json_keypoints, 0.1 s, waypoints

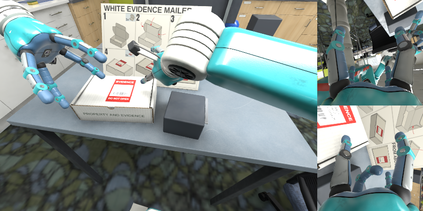R 488 89 140, 69 33 -64, 57 -80 20, 123, tips 0 -64 128, 72 0 123, 0 73 123, 17 0 79. L 321 220 199, -19 -73 -65, 94 7 -34, 126, tips 0 72 123, 73 0 123, 0 -72 123, -72 0 123. Base. Head 14 46. Camera 154 19 352, 67 17 -72, 24 -97 0
{"right": {"points": [405.5, 49.0, 216.8, 447.7, 145.8, 125.2, 529.1, 31.4, 154.0], "thumb": [0.0, -63.7, 128.0], "index": [72.4, 0.0, 123.0], "middle": [0.0, 73.0, 123.2], "ring": [16.9, 0.0, 78.9]}, "left": {"points": [343.4, 307.7, 277.3, 389.8, 224.5, 174.0, 252.6, 215.0, 223.5], "thumb": [0.0, 72.4, 123.0], "index": [72.7, 0.0, 123.3], "middle": [0.0, -71.7, 123.3], "ring": [-72.1, 0.0, 123.3]}, "base": [0.0, 0.0, 0.000], "head": [0.243, 0.801]}

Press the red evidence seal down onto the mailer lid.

{"right": {"points": [413.9, 80.2, 201.3, 449.7, 178.0, 108.0, 539.4, 71.0, 140.5], "thumb": [0.0, -63.8, 128.1], "index": [71.6, 0.0, 123.5], "middle": [0.0, 71.6, 123.6], "ring": [17.1, 0.0, 79.2]}, "left": {"points": [316.6, 355.7, 306.0, 363.4, 272.1, 203.3, 225.8, 263.2, 251.8], "thumb": [0.0, 72.5, 122.9], "index": [72.9, 0.0, 123.3], "middle": [0.0, -72.6, 123.0], "ring": [-72.2, 0.0, 123.4]}, "base": [-0.5, 0.0, 0.000], "head": [0.235, 0.800]}
